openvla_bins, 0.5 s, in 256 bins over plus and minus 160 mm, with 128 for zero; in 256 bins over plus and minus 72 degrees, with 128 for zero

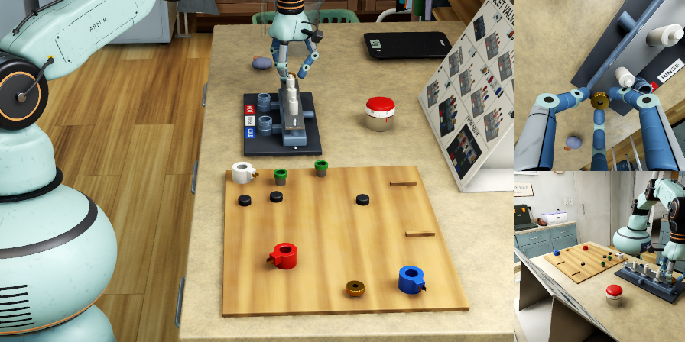R 75 -221 1902, 2 86 50, -99 9 -12, 34, tips 0 -25 146, 21 12 147, -22 12 147. Base. Camera 1697, -2 -87 -50

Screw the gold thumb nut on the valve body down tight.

128 128 128 128 128 128 43 128 131 129 125 126 128 132 126 128 128 128 128
